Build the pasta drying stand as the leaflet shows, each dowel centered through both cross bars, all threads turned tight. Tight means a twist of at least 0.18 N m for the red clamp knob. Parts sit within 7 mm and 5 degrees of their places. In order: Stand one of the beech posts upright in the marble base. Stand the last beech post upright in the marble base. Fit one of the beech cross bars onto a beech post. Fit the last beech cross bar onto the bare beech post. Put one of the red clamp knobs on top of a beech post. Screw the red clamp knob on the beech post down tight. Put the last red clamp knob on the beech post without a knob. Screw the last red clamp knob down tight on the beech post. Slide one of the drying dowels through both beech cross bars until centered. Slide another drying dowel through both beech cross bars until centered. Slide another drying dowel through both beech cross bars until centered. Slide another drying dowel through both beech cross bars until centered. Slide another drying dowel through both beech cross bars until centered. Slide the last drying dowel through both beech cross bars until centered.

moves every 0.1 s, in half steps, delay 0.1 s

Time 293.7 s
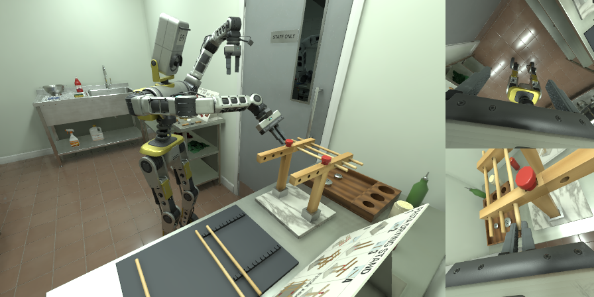C526 R571587449561569462423543453009e469548446 L517526534500600500460500408110e487491596

hold
hold
R500502500500500500514
hold
hold
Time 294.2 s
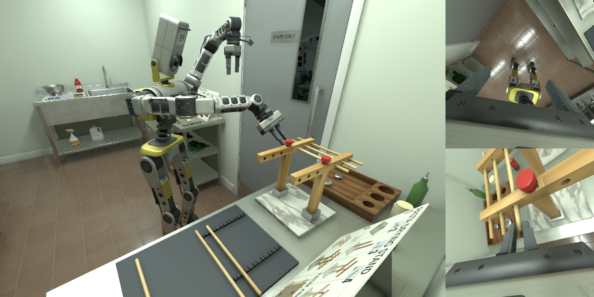C526 R571588449561569462422543453023e469548447 L517526534500600500460500408110e487491596

hold
R493492507
R479478515
R468470517
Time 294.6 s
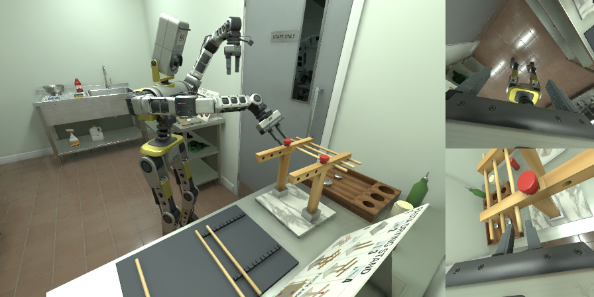C526 R570587450561569462422542453023e469548446 L517526533500600500460500408110e487491596

R464474512
R460492496498500503500
R455514471497500505500
R441534448495498508500
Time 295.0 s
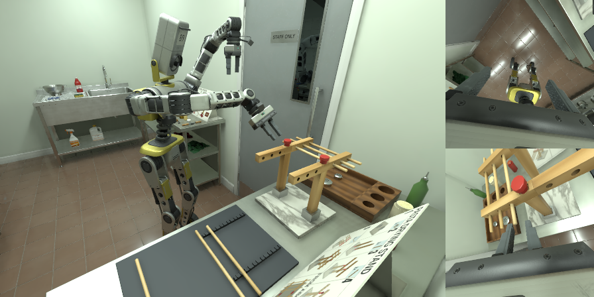C526 R561583451560569461422541453023e465544441 L517526534500600500460500408110e487491596

R426546431493498510500
R417550425493498510500
R417552425493500510500
R418552424492500512500
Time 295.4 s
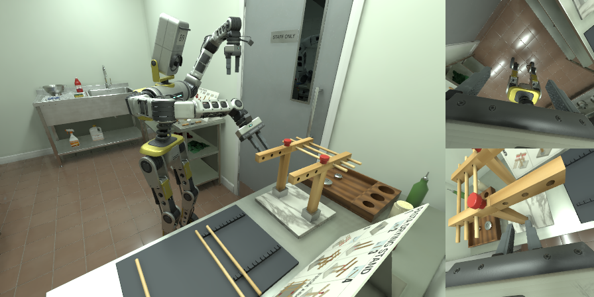C526 R545593436556571458420533450023e452546427 L517526533500600500460500408110e487491596

R417552422492498512500
R416552424492498512500
R416552424492498512500
R417552425493500510500e423508472
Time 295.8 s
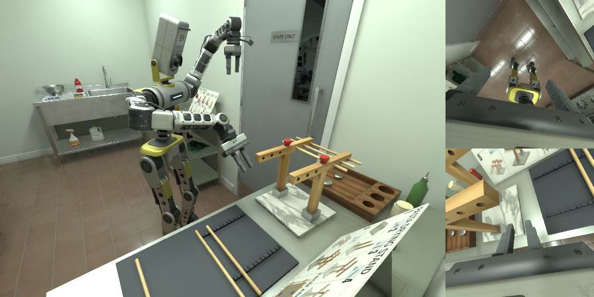C526 R526605419551573455418523447023e436550416 L517526533500600500460500408110e487491596

R417552425493500510500
R418550424492498512500
R416552424494498513500
R416550424495500511500
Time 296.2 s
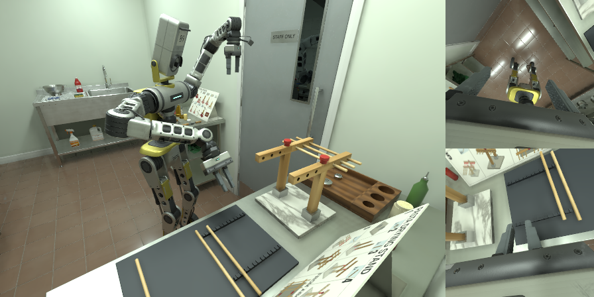C526 R508616402545575451418514445023e419553411 L517526533500600500460500408110e487492596

R415550426493500510500
R420548429493498510500
R427544436495498511500
R441534448496500509500
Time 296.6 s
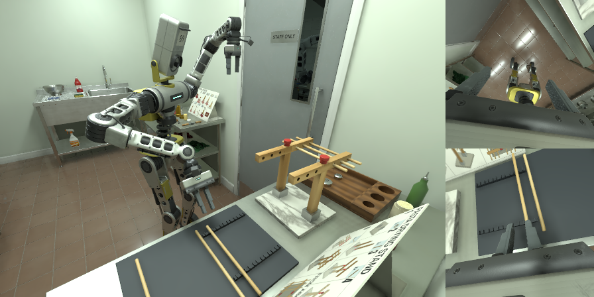C526 R489627386540576449417505444023e403557410 L517526533500600500460500408110e487492596

R457526463497500505500
R476514478498500503500
hold
hold
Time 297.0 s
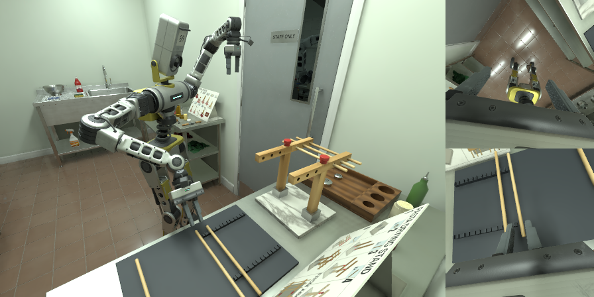C526 R481632379537577447418500443023e397558410 L517526533500600500460500408110e487492596

hold
hold
R501524503
R501548503e523504498
R500550500
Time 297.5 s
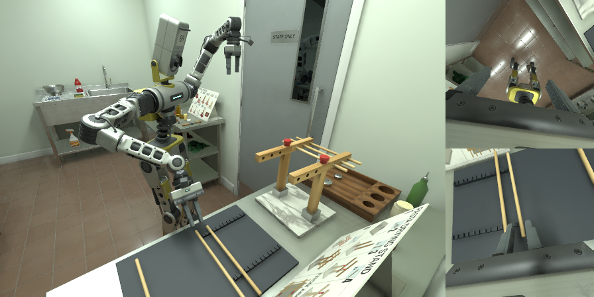C526 R482634379536577447417500444023e398558410 L517526534500600500460500408110e487492596

R500540500
R499532502
R499524502
R500514500
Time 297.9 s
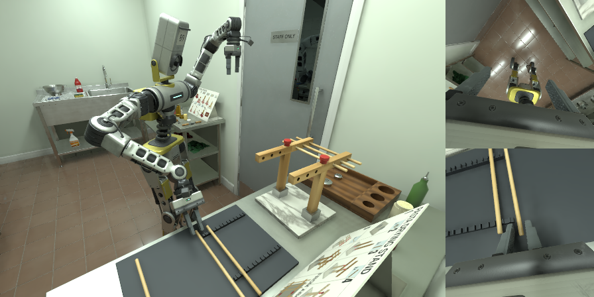C526 R482643379536577447417500444023e402560410 L517526533500600500460500408110e487491596

hold
hold
R500506500500498500477
hold
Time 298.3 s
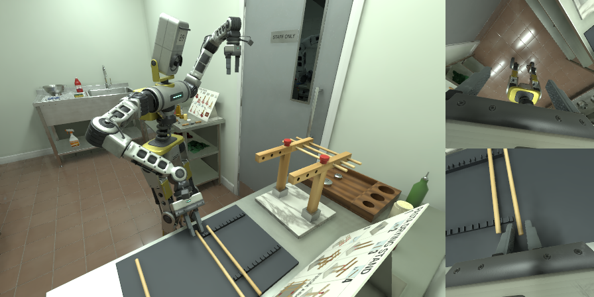C526 R481644379537576447417500444023e403561410 L517526534500600500460500408110e487491596

hold
hold
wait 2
R502480501
R502456504502500501500
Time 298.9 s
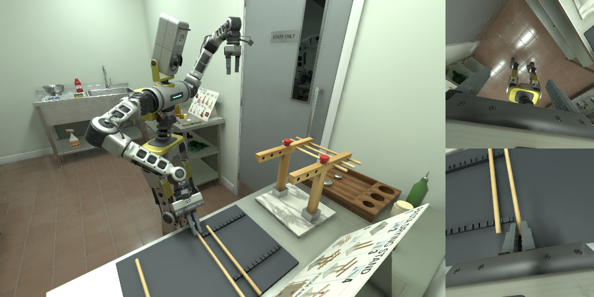C526 R481644379537576447418500443009e402561410 L517526534500600500460500408110e487491596

R505440518502500501500
R509440537503498502500
R518446564507496504500
R526454588510496507500
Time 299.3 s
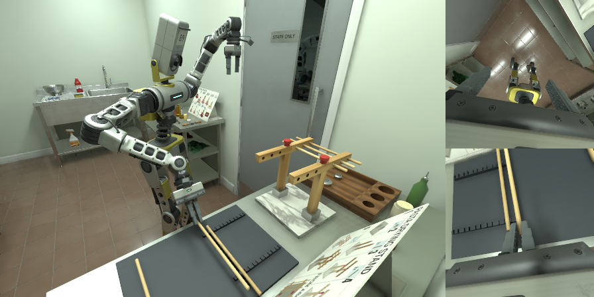C526 R482635382537577448418500443009e398558410 L517526533500600500460500408110e487491596

R531456603510496507500e534484496
R531454610510494507500e544480498 Le502500501
R531454610510494507500e554478501
R531454610510494507500
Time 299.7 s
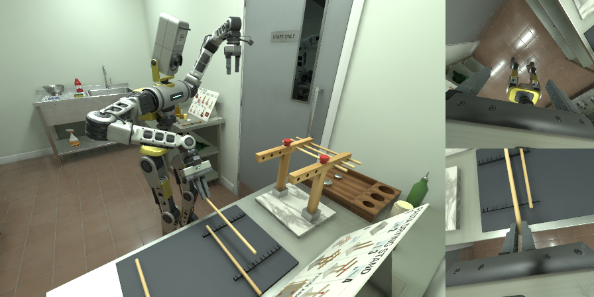C526 R489622405535583456420501440009e404554410 L517526533500600500460500408110e487491596

R532454609508496505500
R532454609507496504500
R534454610507496504500
R534454610507498504500
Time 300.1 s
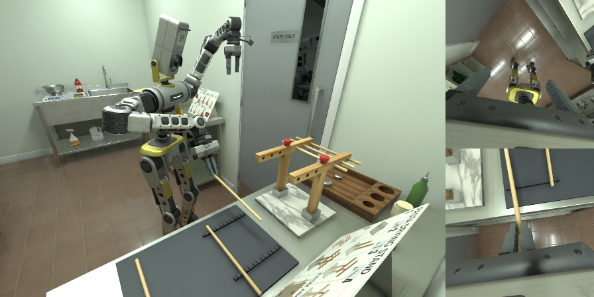C526 R496612430533587462422502437009e419549411 L517526533500600500460500408110e487492596

R535454608505498503500e588466533
R535452608e589464543
R535452608500502500500e591468554
R536454607497504498500e591468566
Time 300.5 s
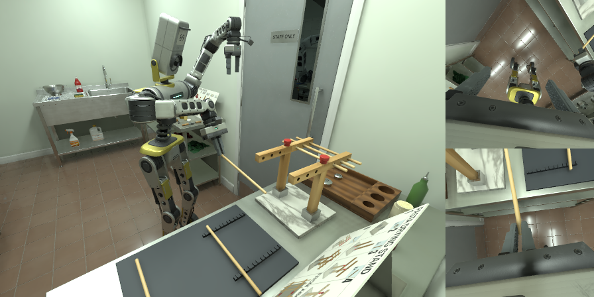C526 R502603451531589466423502436009e439542419 L517526533500600500460500408110e487491596

R537454605493506496500e590464582
R539454601488508492500
R539456592483512489500
R537460576482514488500e556452605
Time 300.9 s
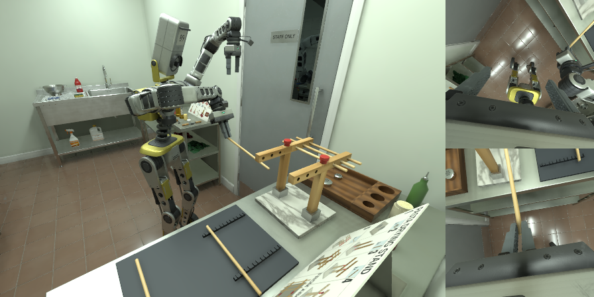C526 R511591477532586459420501440009e459535437 L517526533500600500460500408110e487491596

R530470553483512489500e533452588
R525482531485508490500e519466567
R519502507492504495500e507478538
R516512494498502496500e501490513
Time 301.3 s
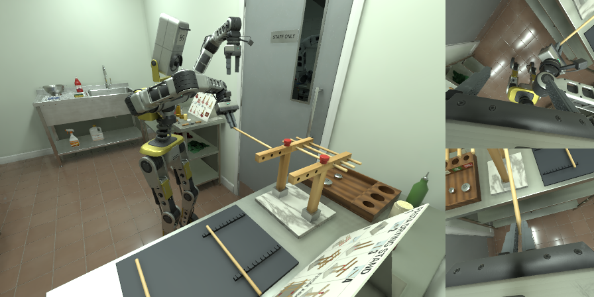C526 R518585490533577446415500447009e468526457 L517526534500600500460500408110e487491596

R508510491
R502504497500500500500
hold
hold
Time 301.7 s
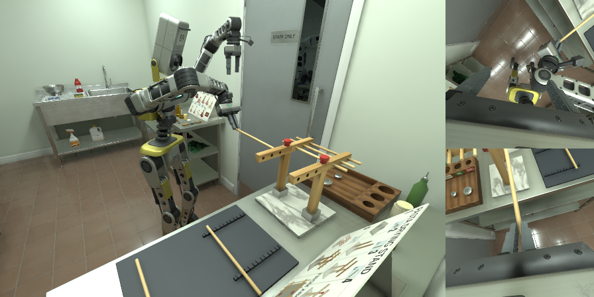C526 R520586489534576444414501448009e469525458 L517526533500600500460500408110e487491596

R508502488
R512502477
R514500475
R513500480
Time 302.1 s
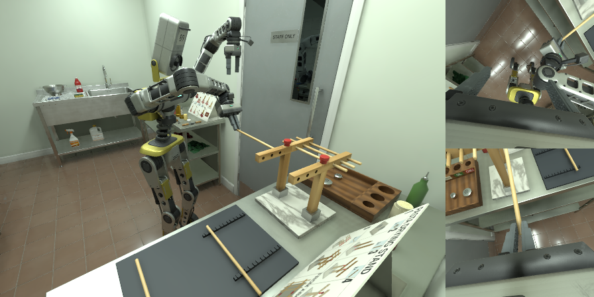C526 R522587486534576444414500448009e468526457 L517526533500600500460500408110e487491596

R511500483
R507500485
R505500492
hold
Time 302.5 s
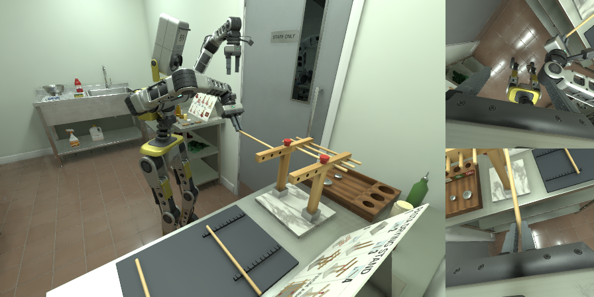C526 R524587482534576444414500448009e467526455 L517526533500600500460500408110e487491596

R500500500
hold
R501500498
R511500483
R521500464
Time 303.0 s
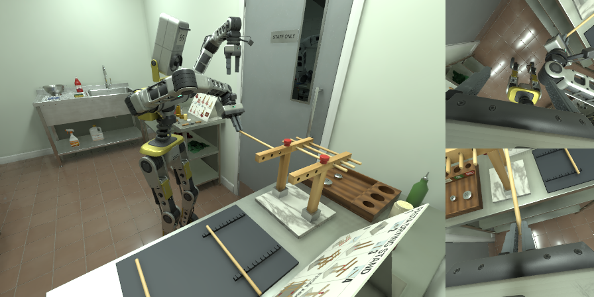C526 R525587481534576444414500448009e467526455 L517526534500600500460500408110e487491596

R529500452
R532500447
R534500443
R534500443
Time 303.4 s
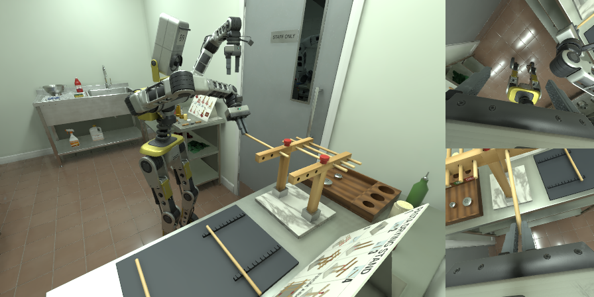C526 R530587472534576444414500448009e466527450 L517526533500600500460500408110e487491596

R533500445
R533500445
R529500447
R528500454
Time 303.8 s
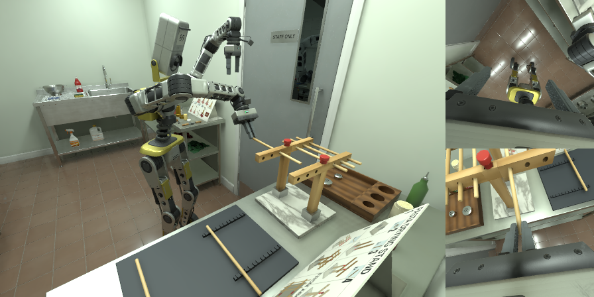C526 R539587458534576444414500448009e464530446 L517526533500600500460500408110e487491596

R524500463
R520500470
R516500472
R516500472
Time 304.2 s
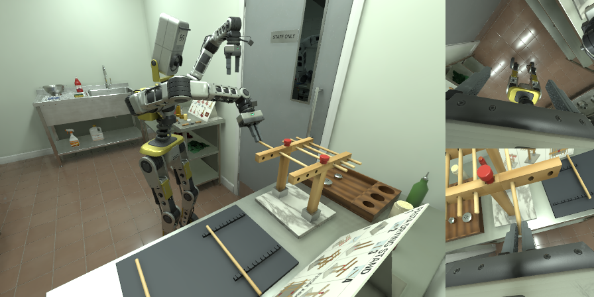C526 R543587450534576444414500448009e464532445 L517526533500600500460500408110e487491596

R518500469
R523500465
R524500463
R523500465
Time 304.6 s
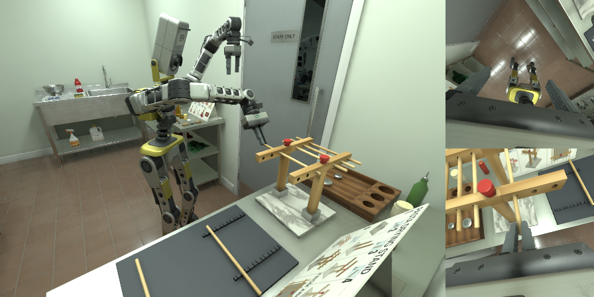C526 R548587443534576444414500448009e464533444 L517526533500600500460500408110e487491596

R519500467
R516500472
R511498483
hold
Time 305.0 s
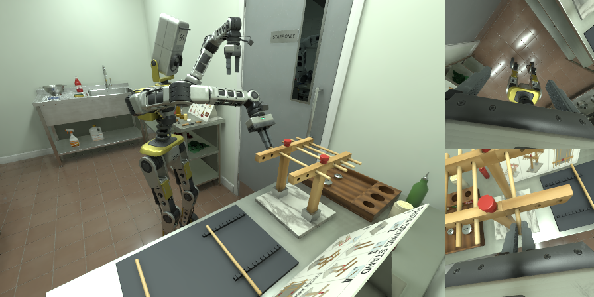C526 R552587436534576444414500448009e465536444 L517526533500600500460500408110e487491596

hold
R499500502
R500500500500500500514
hold
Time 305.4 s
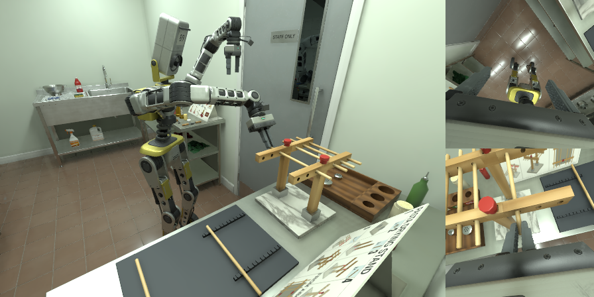C526 R552587436534576444414500448009e465536444 L517526533500600500460500408110e487491596

hold
hold
R498498503
R490484515
R481468526
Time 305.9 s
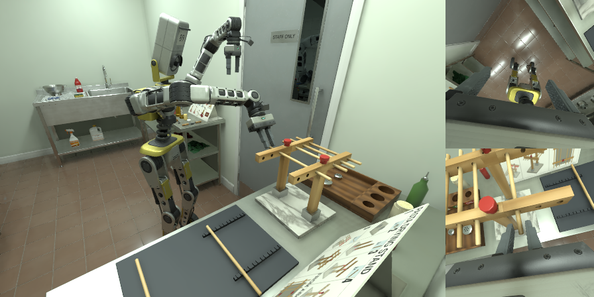C526 R552586436534576444414500448023e465536444 L517526533500600500460500408110e487491596

R477468525
R470480514500500500495
R455504492
R440528468500498500500
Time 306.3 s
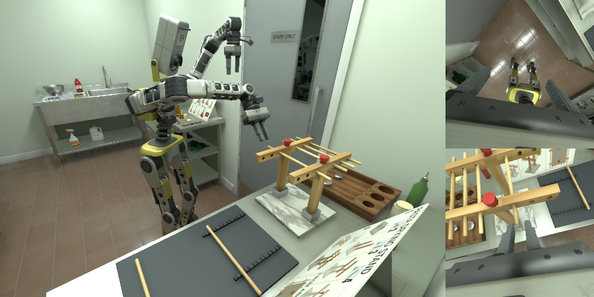C526 R547581441534576444415501448021e462531443 L517526534500600500460500408110e487491596

R430548446502496501500
R426560431502496501500
R426566423
R429568421502498501500
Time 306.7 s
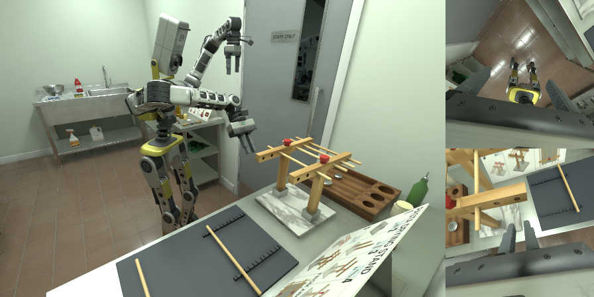C526 R530592428536576446416501446018e449533429 L517526533500600500460500408110e487491596

R432568421e427528451
R432570421500498500500e427528458
R431568419500498500500
R431568419e425550466
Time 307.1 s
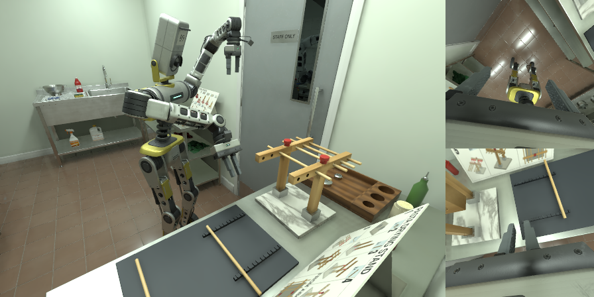C526 R517605412536576447417501445018e433539417 L517526533500600500460500408110e487492596

R431568419e423550472
R431568422499498502500e425540480
R436562430e430544486
R440556438e443538492
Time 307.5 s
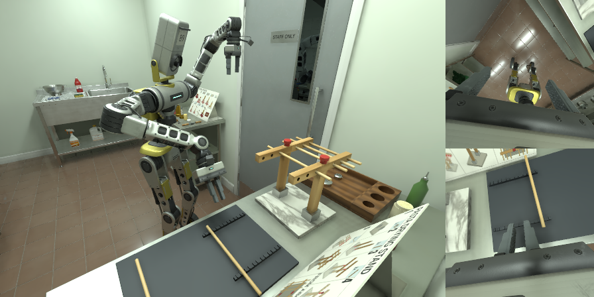C526 R501620395537576447417501444018e416549411 L517526533500600500460500408110e487491596

R455540452e462518497
R472526470
R487512487
R497504498
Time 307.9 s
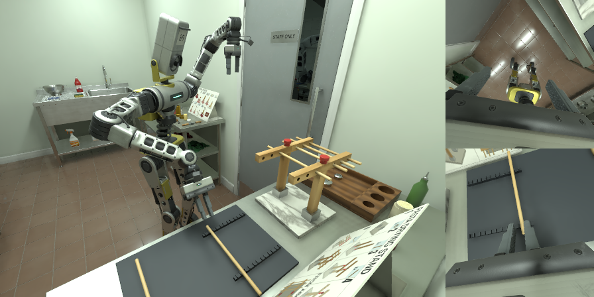C526 R491630384536576447417500444018e407555410 L517526533500600500460500408110e487491596

R500500500
hold
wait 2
R502522501
R502544501
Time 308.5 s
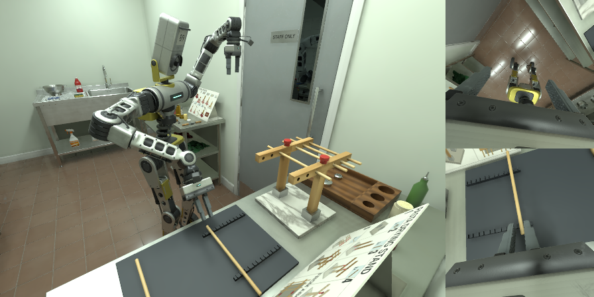C526 R491631384537576447417500444018e407555410 L517526533500600500460500408110e487491596

R500548500
R500540500
R499530502
R499524502
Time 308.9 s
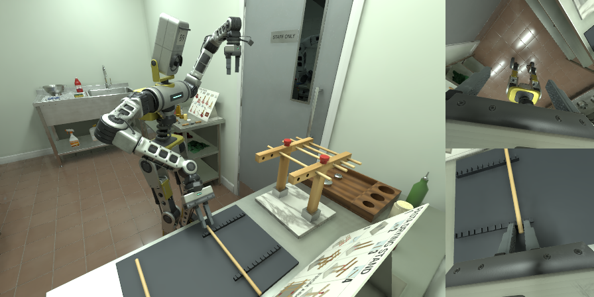C526 R491640384536576447417500444018e411558410 L517526533500600500460500408110e487491596

hold
R500504500
hold
R500500500500500500482
hold
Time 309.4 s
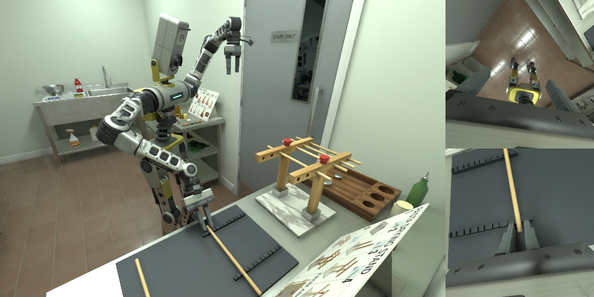C526 R491643384536576447417500444018e412559410 L517526533500600500460500408110e487491596

hold
hold
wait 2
R502474501
R501450506502500501500
